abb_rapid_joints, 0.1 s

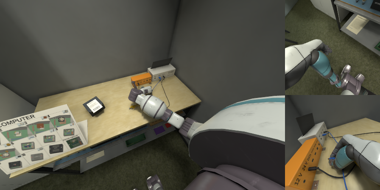R joints 32 26 -26 95 -29 -96 148, 714 -407 817, 70 -29 -65, -38 -92 0, 0, tips 22 44 152, 25 69 153, 8 54 89. L joints -36 14 -1 132 -1 -75 77, 138 238 651, -18 -44 -88, -40 -79 47, 119, tips 21 14 152, 30 -130 154, 6 -130 154. Torso joints 524. Base. Head -31 49. Camera 149 -40 1496, 56 -33 -76, -51 -86 0
T_ROB_R: MoveAbsJ [31.6,25.9,-26.2,94.8,-29.3,-96.3,148.3], vmax, fine, tool0;
T_ROB_R: g_MoveTo 0.0;
T_ROB_R: Set_thumb [22.0,44.0,151.7];
T_ROB_R: Set_index [25.0,68.9,153.0];
T_ROB_R: Set_middle [8.4,53.9,88.9];
T_ROB_L: MoveAbsJ [-36.0,14.1,-1.4,131.7,-0.6,-74.5,77.0], vmax, fine, tool0;
T_ROB_L: g_MoveTo 119.0;
T_ROB_L: Set_thumb [21.4,13.5,151.9];
T_ROB_L: Set_index [29.9,-129.6,153.6];
T_ROB_L: Set_middle [5.8,-130.1,154.5];
Set_torso [524.3];
Set_base [0.0,0.0,0.0];
Set_head [-30.7,49.0];

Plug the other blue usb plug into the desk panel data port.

T_ROB_R: Set_thumb [22.0,45.0,151.7];
T_ROB_R: Set_index [25.0,68.9,154.0];
T_ROB_R: Set_middle [8.4,53.9,85.8];
T_ROB_L: Set_index [29.9,-129.5,153.6];
T_ROB_L: Set_middle [5.8,-130.0,154.5];
Set_base [0.0,0.1,0.0];
